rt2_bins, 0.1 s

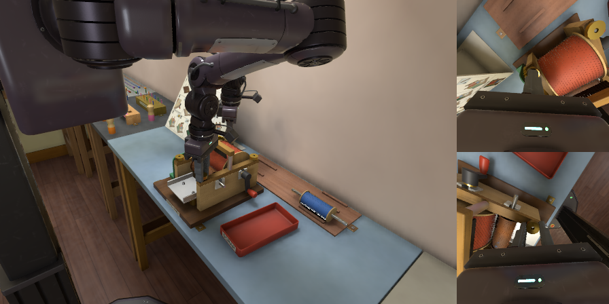R 316 -68 1002, -1 0 -100, -87 -49 0, 25. L 517 60 1013, 0 0 -100, -68 -73 0, 0. Base. Camera -41 -611 1444, 55 67 -49, 78 -62 4

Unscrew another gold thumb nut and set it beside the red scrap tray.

0 128 128 128 128 128 168 216 128 128 128 129 128 171 255 128 128 128
